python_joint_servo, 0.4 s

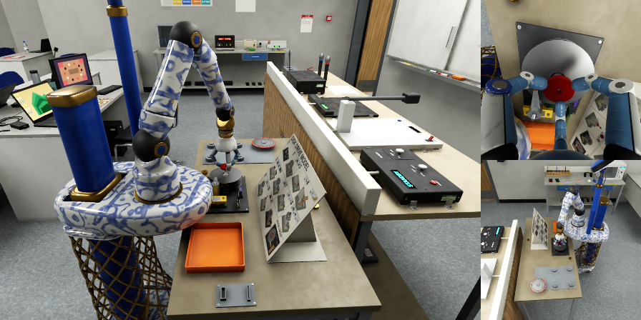R joints -56 24 4 130 -4 26 73, 234 297 905, 0 0 -100, 99 -16 0, 40, tips 0 -31 133, 23 13 132, -24 13 133. Torso joints 577. Base. Camera 452 -749 1512, -13 87 -47, 99 15 0
arm.servo_j([-0.984, 0.414, 0.066, 2.272, -0.066, 0.458, 1.267])
arm.gripper.move(0.040)
arm.move_thumb(0.000, -0.031, 0.133)
arm.move_index(0.023, 0.013, 0.132)
arm.move_middle(-0.024, 0.013, 0.133)
torso.move(0.577)
base.move(0.000, 0.000, 0.000)

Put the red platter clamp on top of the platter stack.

arm.servo_j([-0.979, 0.429, 0.066, 2.278, -0.065, 0.432, 1.261])
arm.gripper.move(0.025)
arm.move_thumb(0.000, -0.026, 0.131)
arm.move_index(0.018, 0.009, 0.129)
arm.move_middle(-0.018, 0.008, 0.130)
